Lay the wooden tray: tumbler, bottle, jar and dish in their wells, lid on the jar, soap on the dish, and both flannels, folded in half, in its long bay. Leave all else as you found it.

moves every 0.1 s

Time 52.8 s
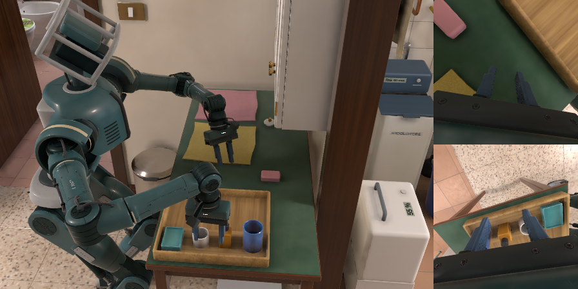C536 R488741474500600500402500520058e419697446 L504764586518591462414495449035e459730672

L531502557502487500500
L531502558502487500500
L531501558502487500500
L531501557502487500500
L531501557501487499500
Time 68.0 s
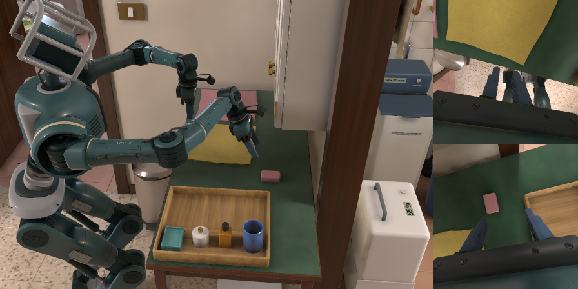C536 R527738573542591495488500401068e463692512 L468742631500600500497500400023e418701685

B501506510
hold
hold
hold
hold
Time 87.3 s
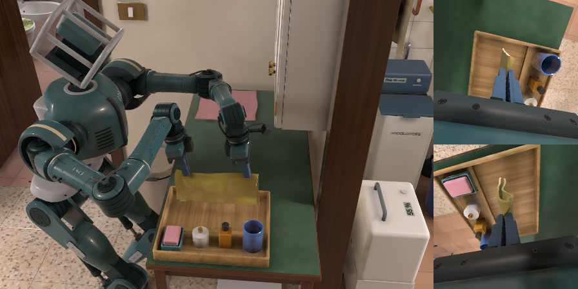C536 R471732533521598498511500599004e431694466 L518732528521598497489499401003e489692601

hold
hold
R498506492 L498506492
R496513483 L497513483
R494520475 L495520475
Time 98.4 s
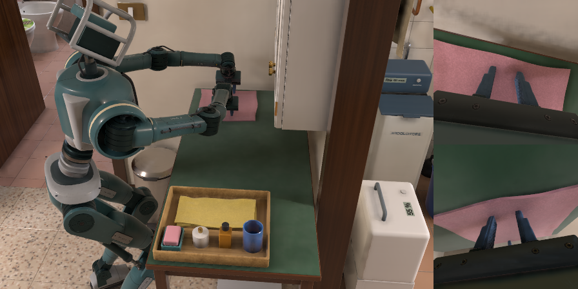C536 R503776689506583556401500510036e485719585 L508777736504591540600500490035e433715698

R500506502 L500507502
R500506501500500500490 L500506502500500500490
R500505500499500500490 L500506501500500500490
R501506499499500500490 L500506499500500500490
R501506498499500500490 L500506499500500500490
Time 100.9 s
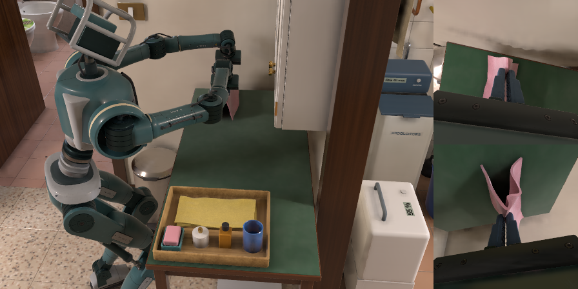C536 R503749689506583556401500511005e488704584 L508749736504591540599500489005e431702702

R492459483500507500500 L503458481501506500500
R487473470500512500500 L504472467501511500500
R482486461500515500500 L506486455500515500500
R480494457500517500500 L507494450500517500500
R480495459500517500500 L506494449500517500500
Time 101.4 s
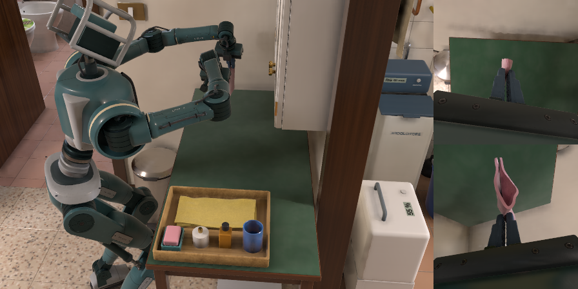C536 R496735673518583553405500532005e495693569 L511736718513591539595500469005e430697703

R480494460499517500500 L505494449500517500500
R481494461499517500500 L506494449499517500500
R482495462499516501500 L505494449499516501500
R483495464500516501500 L504494449500516501500
R484495467500515500500 L504495451500515500500
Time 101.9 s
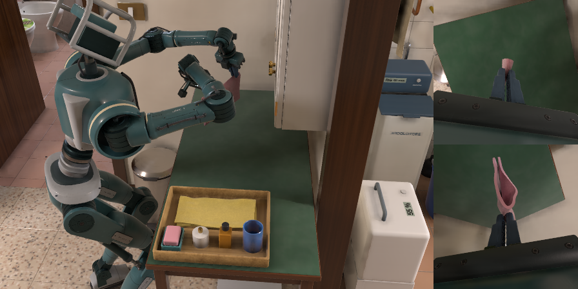C536 R486732652533583546419500559005e497687557 L514733690523591534581501441005e432696700

R485495471499514500500 L503496456500514500500
R489497477499511501500 L502497466500511500500
R493498484499508500500 L502498476499507500500
R496499492 L501499487499504500495
hold
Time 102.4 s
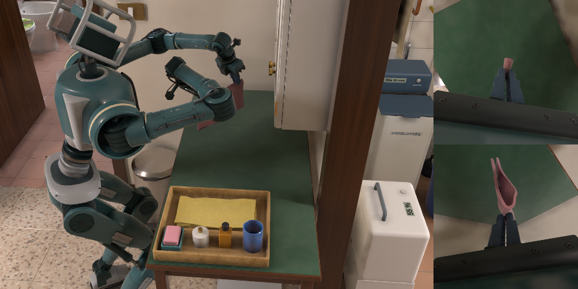C536 R481730641541583539431500572005e497684555 L515731674529591529570500428004e436695696

hold
hold
hold
R500500500
hold
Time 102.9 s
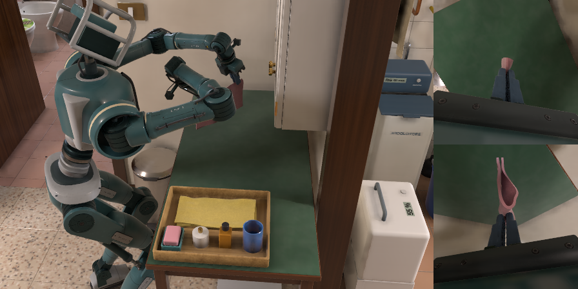C536 R481730641540583539430500572005e497684555 L515731674529591528570500428004e436695696

hold
B500500499
B499499494
B497498485
B494497474
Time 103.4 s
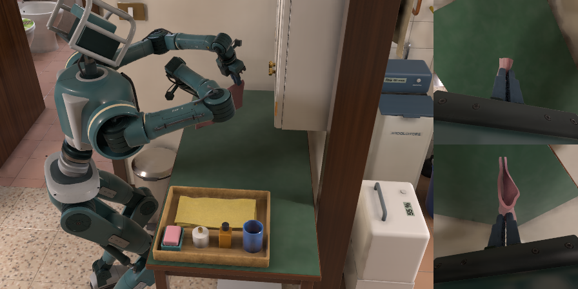C536 R481731639541583538432500573005e496684552 L516731671530591528568500427004e437695695

B491496463
B489495454
B487494445
B486493437
B484493430
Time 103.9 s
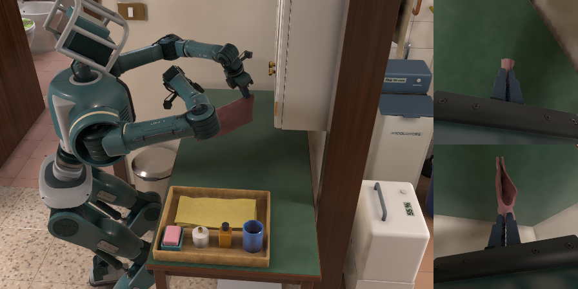C536 R484731617547583530446500584005e483684529 L524731642534591522554500416003e451695679

B483492425
B482492422
B482492420
R500500500500501500500 B482492419
B482492420
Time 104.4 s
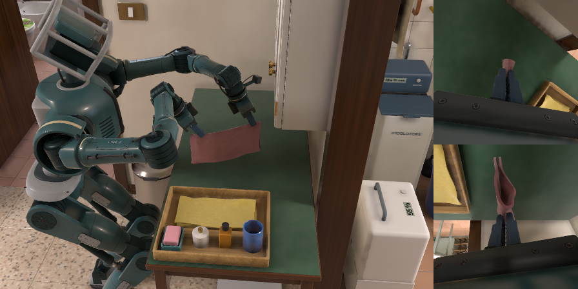C536 R480731580554583515473500596005e453684497 L526731593539591512528500404003e466695650

B482492423
B483492427
B485492432
B486493439
B488494447
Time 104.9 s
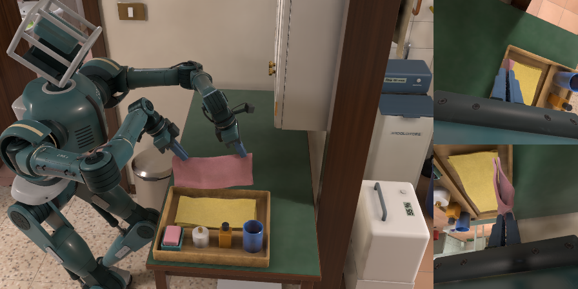C536 R467731549556583500499500600005e420684476 L515731550541591501502500400003e472695620

R500500501500500500500 B490496456
B492497466
B495497476
B497498487
hold
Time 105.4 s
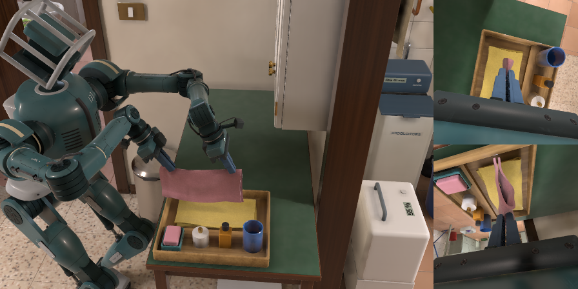C536 R459731537556583494511500599005e404684470 L506731532541591496490500401003e472695607

hold
hold
hold
hold
hold
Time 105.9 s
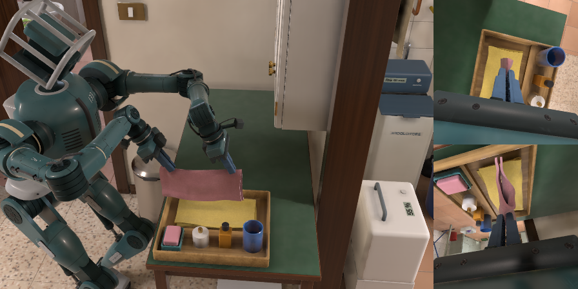C536 R459731538556583494511500599005e404684470 L506731533540591496490500400003e472695608

hold
hold
R504503492 L504503492
R509506483 L509506483
R513510473 L513510474
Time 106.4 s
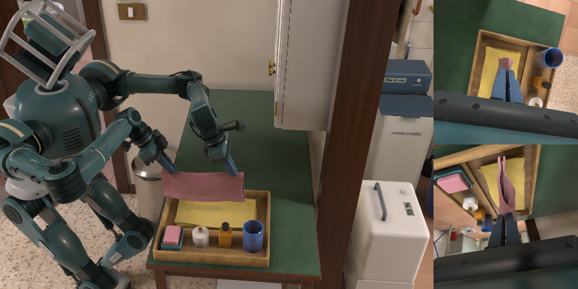C536 R461732534556583494511500599005e402685468 L508732529540591496490500400003e471695604

R516513469 L516512470
R515516471 L516515471
R513519477 L513519476499501500500
R508523491498499500500 L508523491497501500500
R504527505495500500500 L505527506495501500500
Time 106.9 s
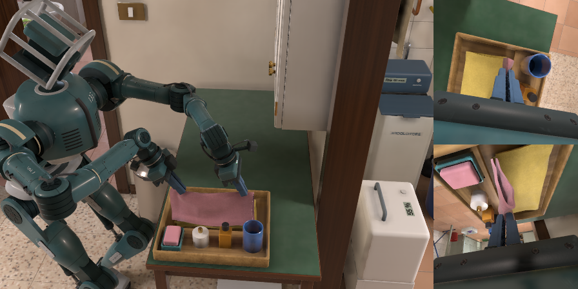C536 R468741522555583493510501599005e398692462 L515741517540592495490499401003e467699590

R502527518492500501500 L504527518492500500500
R502524523491500501500 L503525523490500501500
R503523525490500501500e528503532 L502523524489500502500
R503523525490500501500e527502535 L502523524490500502500
R503523524489500501500e525506536 L503523524490500501500
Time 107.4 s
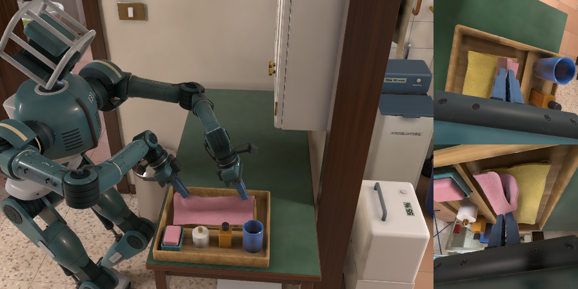C536 R470754534554582480510517598005e411695476 L517755529539590480490483402003e473709611

R502523524490500501500 L504523524490501501500
R503522524490500501500 L503522523490501501500
R503520522491500501500 L503520522490500502500
R502515517492500501500 L502515518491500502500
R501511514493500501500 L502511514492500501500
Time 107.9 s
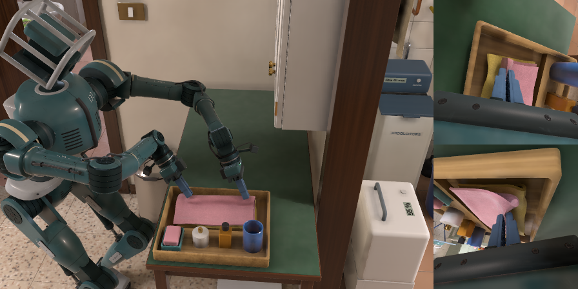C536 R471765545553578466510534593005e420701495 L518766540537586465490466407003e472717630

R501508511493500501500 L501508511493500501500
R501506509494500500518 L501507509494500501518
R501503506496500500500 L501503505496500500500
R500501502
L500500500
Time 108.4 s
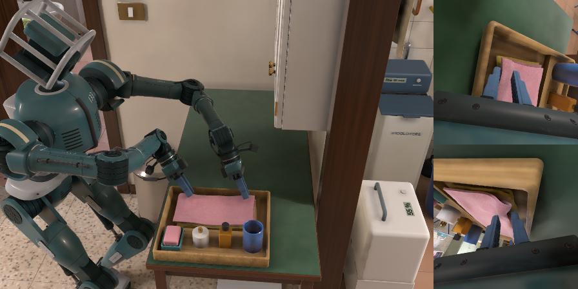C536 R471768549552575459510543590023e422702503 L518768544537583457490458410021e470720637

hold
hold
hold
hold
R501490503 L500490504
R501480507 L501480507
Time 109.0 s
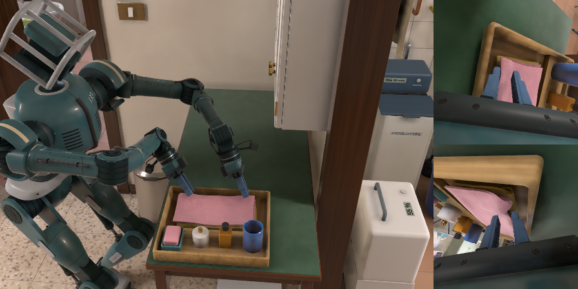C536 R471765550552575459510542590023e422702503 L518766545537583457490458410021e470720638

R501473510 L501473509
R500471509 L499472509
R497469506 L492468507
R492466503500500500538 L482466504500500500538
R488461499 L472461502
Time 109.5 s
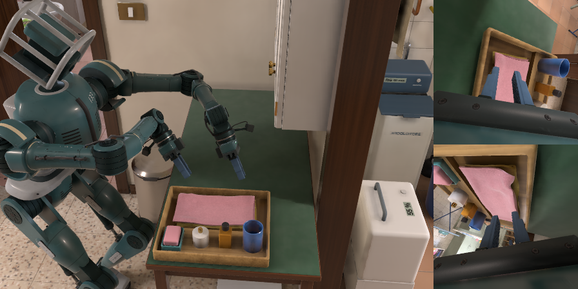C536 R469749553552575459510542590028e422694504 L513749549537583457490457410029e470713643

R485457497e493467492 L465457501e501480506
R484457496e491461494 L465458501
R486462497e489461496 L468463500
R490472498e490468499 L476472500
R493481499e492479499 L484481500
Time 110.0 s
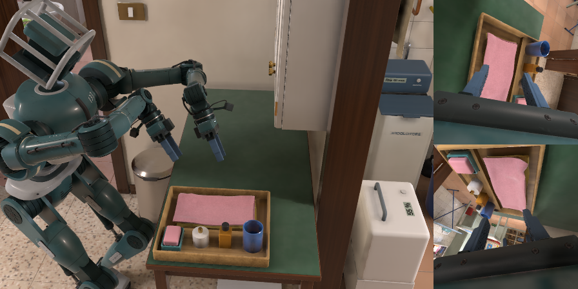C536 R462730552552575459510542590061e418676501 L498730549537582457490457410059e471704645

R496490499 L492490500
L497497499
R500500500
hold
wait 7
R501500501
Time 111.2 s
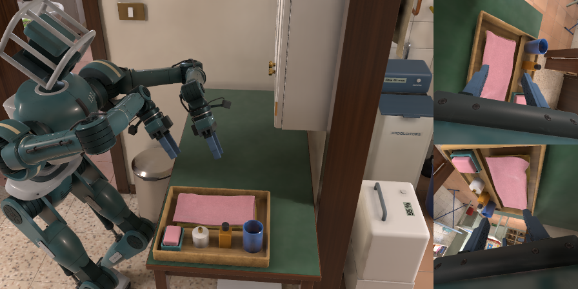C536 R461728551552575459510542590061e417673501 L496728548536583457491457410059e471703644

hold
R500500500
hold
hold
hold
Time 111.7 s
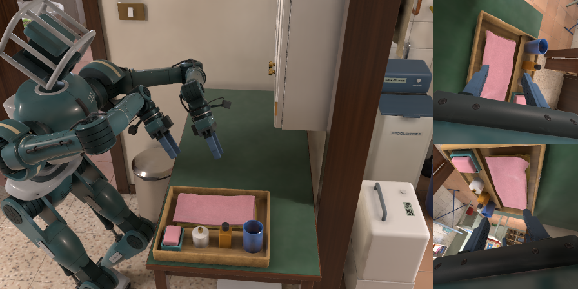C536 R461728552552575459510542590061e417673501 L496728548536583457491457410059e471703644

hold
hold
hold
hold
hold
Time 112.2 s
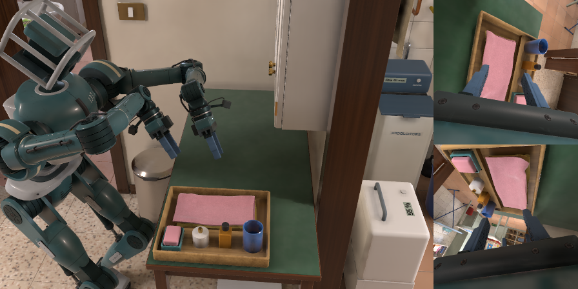C536 R461728551552575459510542590061e417673501 L496728548536583457491457410059e471703644

done
